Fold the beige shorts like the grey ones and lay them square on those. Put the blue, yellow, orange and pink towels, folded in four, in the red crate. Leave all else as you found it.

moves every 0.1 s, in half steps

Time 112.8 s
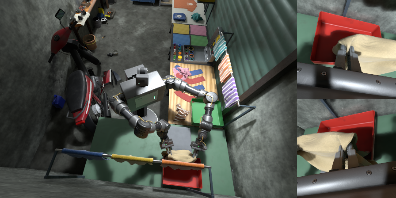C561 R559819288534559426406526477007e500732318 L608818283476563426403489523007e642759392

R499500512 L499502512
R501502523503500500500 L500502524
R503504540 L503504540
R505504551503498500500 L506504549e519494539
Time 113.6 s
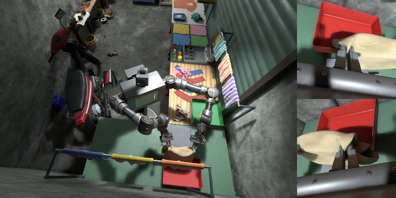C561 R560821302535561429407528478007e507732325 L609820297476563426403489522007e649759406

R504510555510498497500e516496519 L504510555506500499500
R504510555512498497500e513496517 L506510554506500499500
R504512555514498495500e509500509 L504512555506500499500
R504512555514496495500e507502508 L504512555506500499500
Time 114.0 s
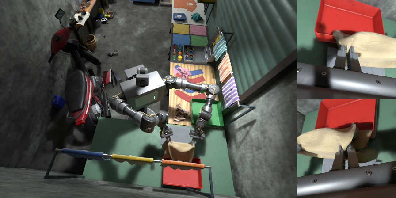C561 R561823314538566436408533479007e510732328 L611823310476566428403489522007e651759414

R504514555514496495500 L506514554504498498500
R504516555514496495500 L506516554507498498500
R504518552515498496500 L506518554508500499500
R504520550515498496500 L504518552511500498500
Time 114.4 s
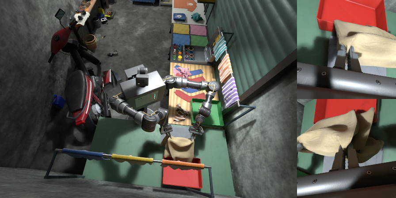C561 R562827325542571443409538480007e512734329 L612826321478569431403489520007e653760422

R504524552516498495500 L504524552512500497500
R504528552518496493500 L504528550512498497500
R504532550518496493500 L504532550514498498500
R504534550518498493500 L504534550514500498500
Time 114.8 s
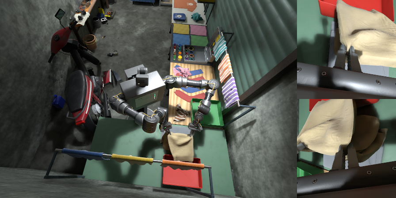C561 R563832336546575453412544483007e513738329 L613832331480575438402489518007e654761427

R504534550518498493500 L505532548514500498500e501496513
R505532548516498495500 L505534548514500498500
R505532548517498497500 L505532548516500499500
R503532547517498497500 L503532547516500499500
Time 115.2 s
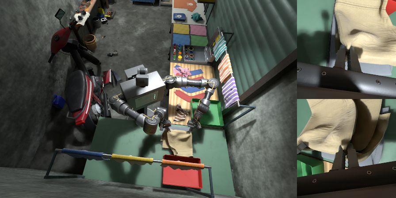C561 R564839346549579463413548488007e514745328 L614839341480581445402488518007e654761431

R503536547517500497500e510544497 L506536546517500497500
R504536545514500498500e506554492 L504538545517500497500
R503536544514500498500e506554495 L504536542517500497500
R502538541514500498500e504552495 L504538542517500497500
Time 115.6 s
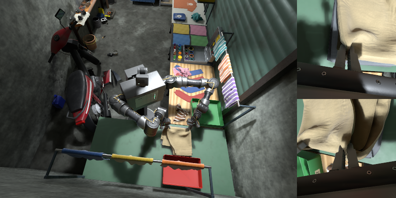C561 R565846354550581470414550492007e516755327 L614846349481587454402488516007e654761432

R502538541513500499500e506550499 L504538542518500499500
R503538540510500500500e506560499 L503538540517500497500
R501532533e504560501 L502530531514500498500
R501524523504500498500e499548502 L501524523510500500500
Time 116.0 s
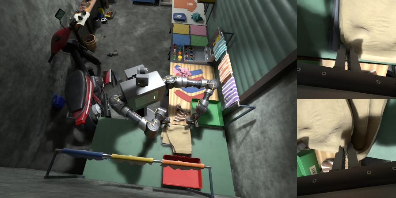C561 R566855363550583477414551497007e517767327 L615855358483592465402487515007e654763430

R501510513e499524502 L502512511
L501506506503500500500
R499500502
hold
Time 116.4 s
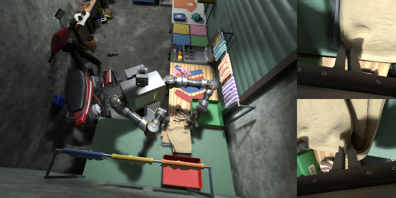C561 R566856364551583477415552497007e517770327 L615856360483593468402487514007e654763430

hold
hold
R499500502500500500508
hold
R500500500500500500510 L500500500500500500510
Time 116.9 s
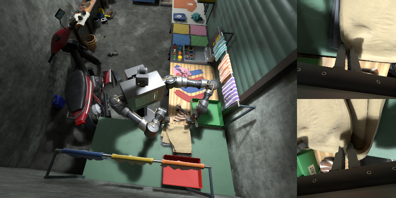C561 R566856364551583477415552497008e517770327 L615856359483593468402487514007e654763430

hold
R497500500500500500511 L503500500500500500519
hold
R494498501500500500508 L506498499500500500508
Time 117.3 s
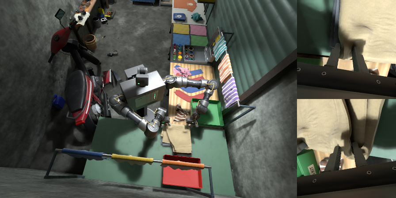C561 R565856364551583477415552497028e517770327 L616856359482593468402487514028e654763430

R493498500 L506498499
R491498499500500500505 L507498500500500500506
R490494497 L508492499
R485486497500500500505 L511486498500498500504
